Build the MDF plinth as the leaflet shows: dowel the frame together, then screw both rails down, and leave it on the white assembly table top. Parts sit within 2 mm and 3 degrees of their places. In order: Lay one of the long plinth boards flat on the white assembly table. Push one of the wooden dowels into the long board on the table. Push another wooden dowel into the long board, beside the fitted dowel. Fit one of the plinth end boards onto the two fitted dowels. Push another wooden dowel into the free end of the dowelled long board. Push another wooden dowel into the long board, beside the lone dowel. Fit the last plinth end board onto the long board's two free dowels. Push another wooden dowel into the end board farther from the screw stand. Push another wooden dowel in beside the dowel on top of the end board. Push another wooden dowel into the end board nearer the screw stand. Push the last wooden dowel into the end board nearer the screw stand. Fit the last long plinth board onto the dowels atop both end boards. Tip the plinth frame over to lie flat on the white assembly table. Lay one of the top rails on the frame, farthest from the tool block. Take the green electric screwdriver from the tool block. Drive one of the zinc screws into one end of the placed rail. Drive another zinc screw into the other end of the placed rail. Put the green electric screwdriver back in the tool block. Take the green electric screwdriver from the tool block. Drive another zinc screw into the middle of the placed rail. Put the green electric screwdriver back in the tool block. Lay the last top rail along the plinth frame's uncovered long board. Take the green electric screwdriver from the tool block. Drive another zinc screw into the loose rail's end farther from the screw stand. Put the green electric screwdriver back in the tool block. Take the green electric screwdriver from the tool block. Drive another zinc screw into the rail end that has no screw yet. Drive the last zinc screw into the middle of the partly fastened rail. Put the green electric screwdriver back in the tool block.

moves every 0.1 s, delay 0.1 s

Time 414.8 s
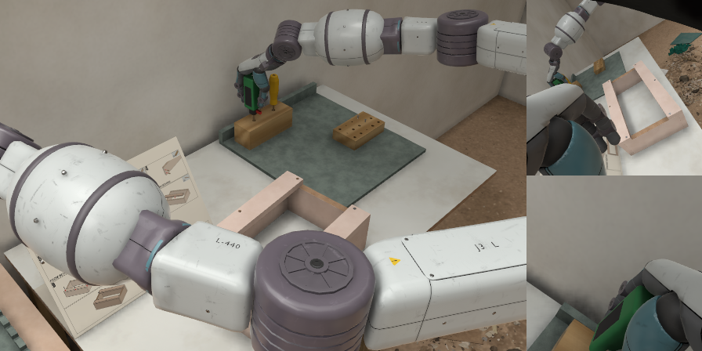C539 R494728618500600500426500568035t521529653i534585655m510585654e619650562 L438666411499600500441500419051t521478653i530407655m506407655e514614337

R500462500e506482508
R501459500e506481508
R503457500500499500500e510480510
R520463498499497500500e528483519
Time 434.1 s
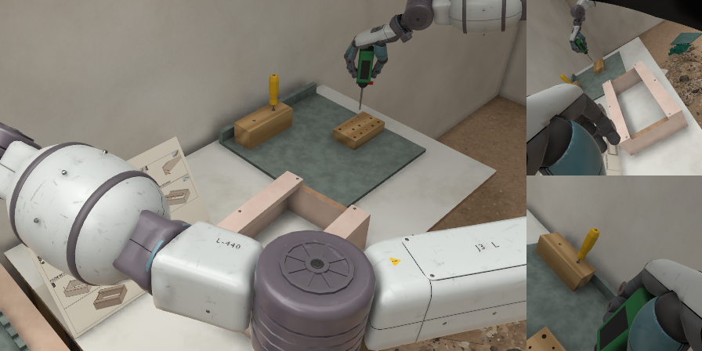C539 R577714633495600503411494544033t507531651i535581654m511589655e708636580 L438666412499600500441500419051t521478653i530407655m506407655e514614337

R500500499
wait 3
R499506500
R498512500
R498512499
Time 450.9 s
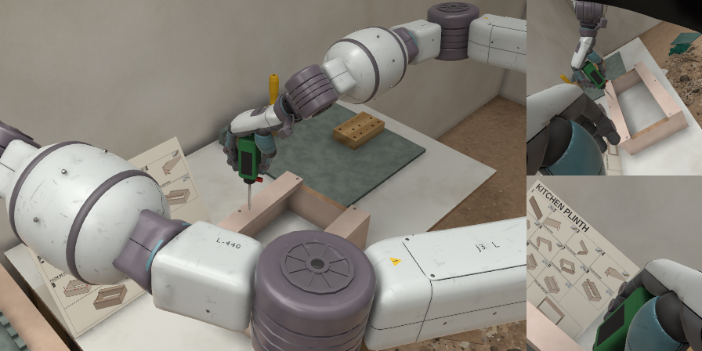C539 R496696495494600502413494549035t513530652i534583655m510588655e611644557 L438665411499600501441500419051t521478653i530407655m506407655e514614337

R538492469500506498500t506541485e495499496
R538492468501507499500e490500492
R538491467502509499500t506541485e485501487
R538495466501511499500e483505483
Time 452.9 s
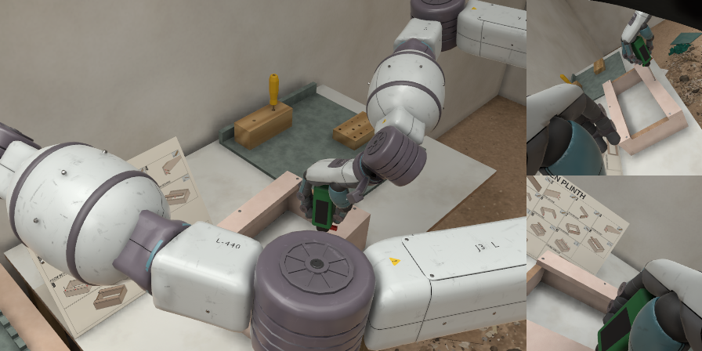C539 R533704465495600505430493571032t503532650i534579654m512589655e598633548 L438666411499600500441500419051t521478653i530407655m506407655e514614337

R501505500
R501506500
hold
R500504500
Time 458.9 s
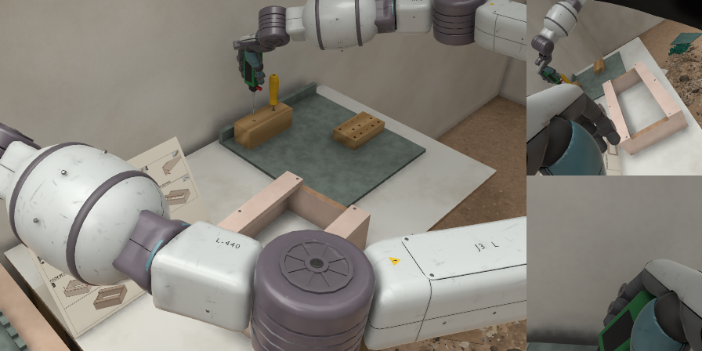C539 R492709617497600509467490594030t498532649i533577653m511589655e614636561 L438666411499600500441500419051t521478653i530407655m506407655e514614337

R501511500
R500511499
R499512499
R500515499e496505496
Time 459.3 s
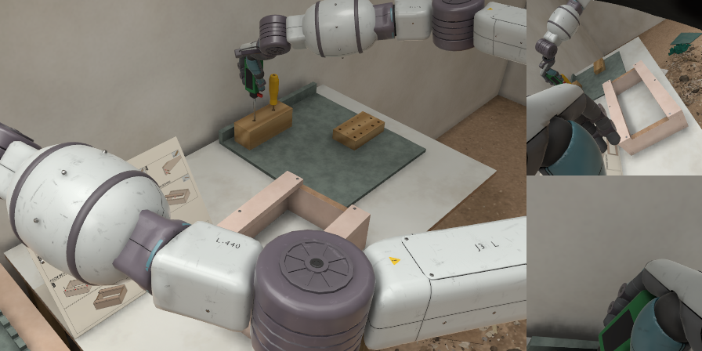C539 R492715617496600509466490594030t498532649i533577653m511589655e614639560 L438666411499600500441500419051t521478653i530407655m506407655e514614337

R500521500e495508495
R500525501e495512494
R501525500
R501517500501500500500
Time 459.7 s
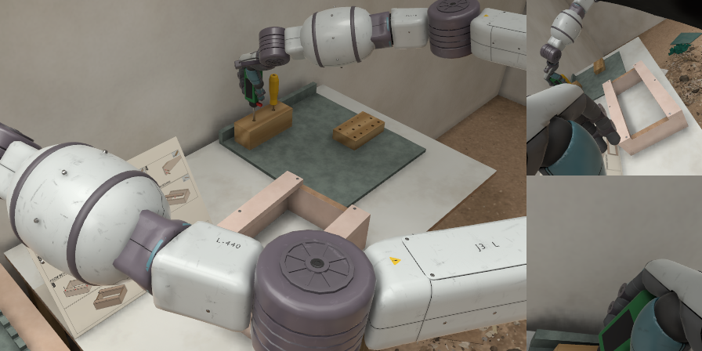C539 R492724617497600509466491594030t498532649i533577653m511589655e612643558 L438666411499600500441500419051t521478653i530407655m506407655e514614337

R500510499
R501507499
R501503500t511536489i499487495
hold
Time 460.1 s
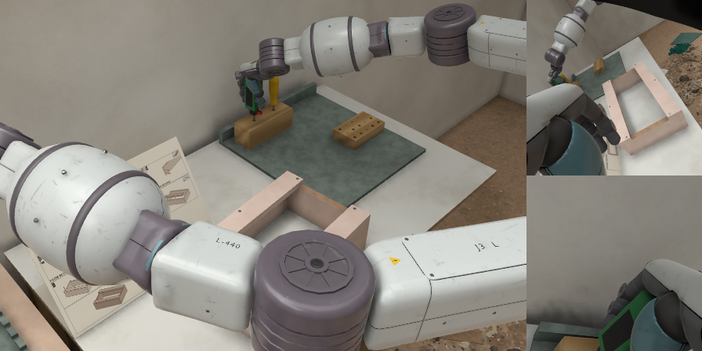C539 R492730617496599510466490594030t498532649i533577653m511589655e611646557 L438666411499600500441500419051t521478653i530407655m506407655e514614337

hold
hold
R500502500501500499500t510531492i498490496m498481493
Rt504513498i499496499m499492498
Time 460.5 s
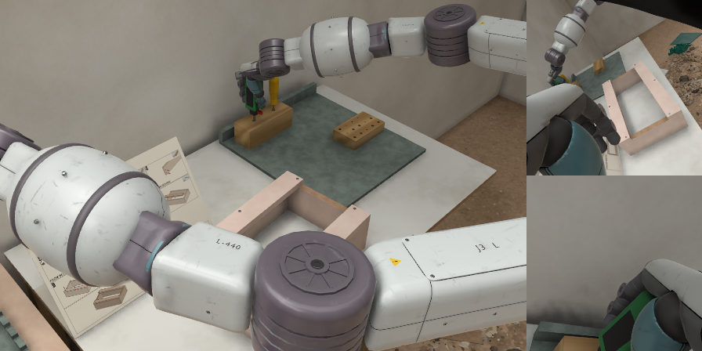C539 R492730617496599510466489594029t497533648i534576653m512589655e611647557 L438666411500600500441500419051t521478653i530407655m506407655e514614337

Rt501500500i500501500m499500500
R501501501499500500500t501499500m499501500
R501500501i500501500
Rt501500500i500501500m500501500
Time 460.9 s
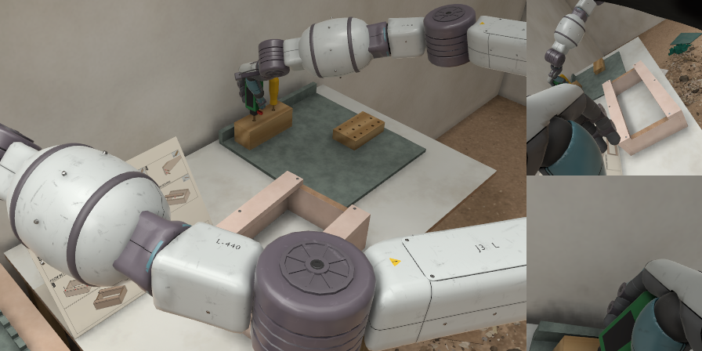C539 R492730617497599510466489593033t496530649i534577653m512590655e610647556 L438666411500600500441500419051t521478653i530407655m506407655e514614337

R500499500t501499500i500503500m500502500
R500498500t506494502i500509501m499506500
Rt514491503i500513501m498509499
R500498500t520489504i500515501m498509499
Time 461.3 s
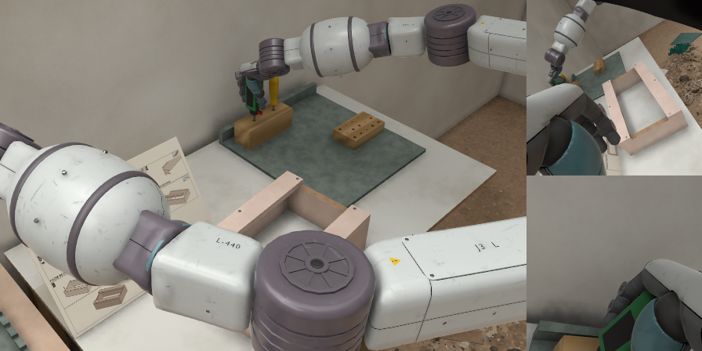C539 R492730617497599510466490594038t497529649i534581653m512593655e611646557 L438666411499600500441500419051t521478653i530407655m506407655e514614337

Rt517490503i500514501m498509500
R500497500t511490501i500513500m499509500
R500489500t505490500i500512500m499510500
R500479500t503492500i500509500
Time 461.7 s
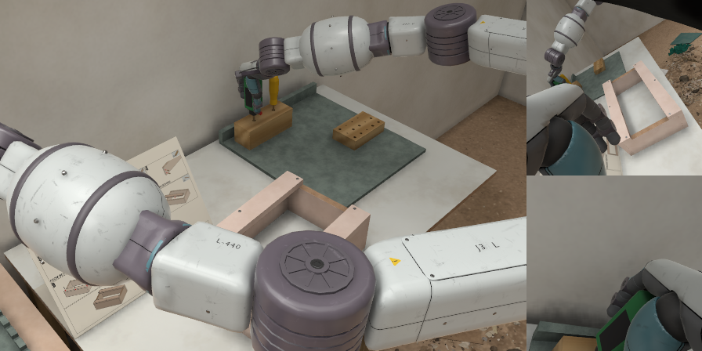C539 R492729617497599510466490594065t518516653i534599655m509604655e611646557 L438666411499600500441500419051t521478653i530407655m506407655e514614337

R500466499i500506500m500503500e506480509
R501456499e507475510
R500449500m500498500e507473509
R502450497m500498500e509474509
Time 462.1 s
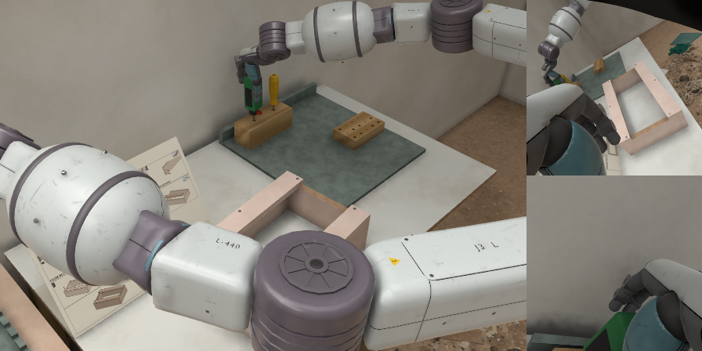C539 R492715617497599510466489594081t521508653i534608654m509611654e614638561 L438666411499600500441500419051t521478653i530407655m506407655e514614337

R514461485m500498500e521477517
R526472473e534481523
R534480467e538485524
R536483466e536487520
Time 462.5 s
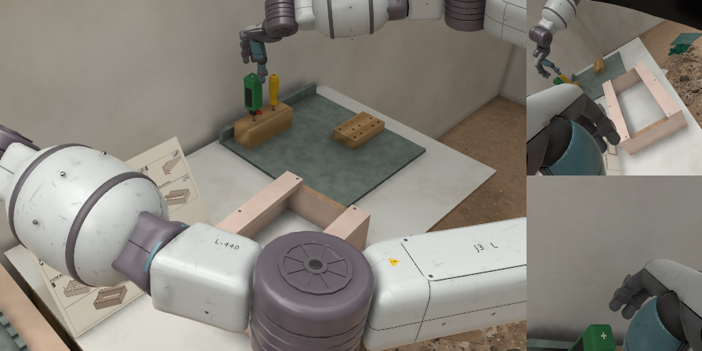C539 R497698610497599511466489593080t521508653i534608654m509609654e623628568 L438666411500600500441500419051t521478653i530407655m506407655e514614337

R534486466e532489516
R530488469e527491513
R523492476e519494509
R515496484
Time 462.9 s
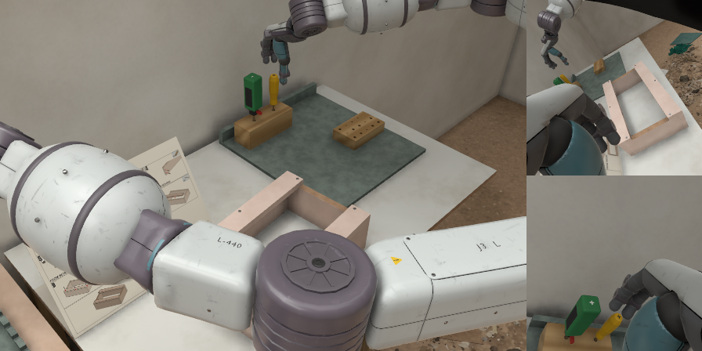C539 R512690596496599511466488593080t521508653i534608654m509608654e638623575 L439666411499600500441500419051t521478653i530407655m506407655e514614337

R507497492
hold
hold
hold
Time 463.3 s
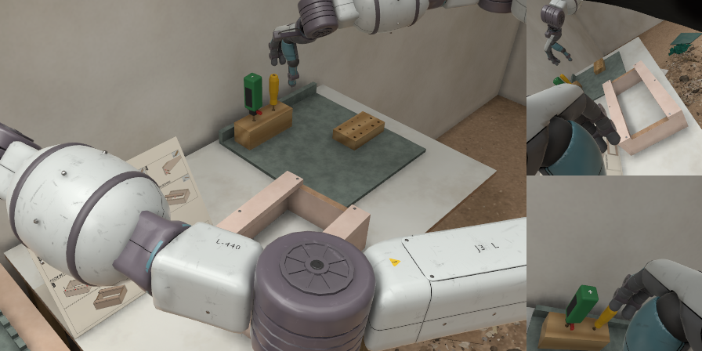C539 R516689591497599510466489593080t521508653i534608654m509608654e642622576 L438666411499600500441500419051t521478653i530407655m506407655e514614337

hold
hold
hold
hold
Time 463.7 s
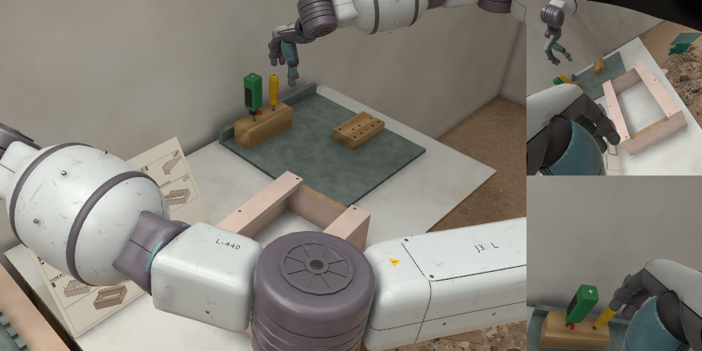C539 R516689591497599510466490594080t521508653i534608654m509608654e641622576 L438666411499600500441500419051t521478653i530407655m506407655e514614337

hold
hold
hold
hold
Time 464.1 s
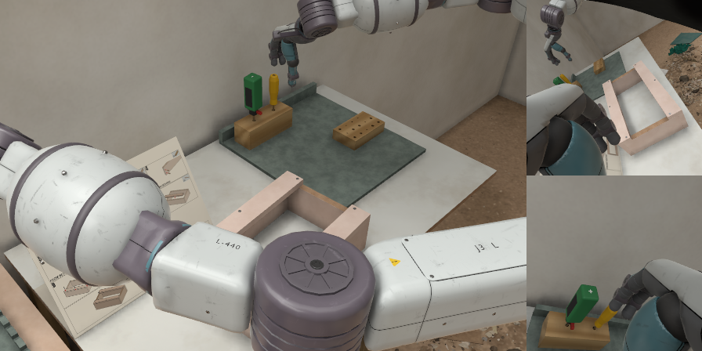C539 R516689591497599510466490594080t521508653i534608654m509608654e641622576 L438666411499600500441500419051t521478653i530407655m506407655e514614337

done
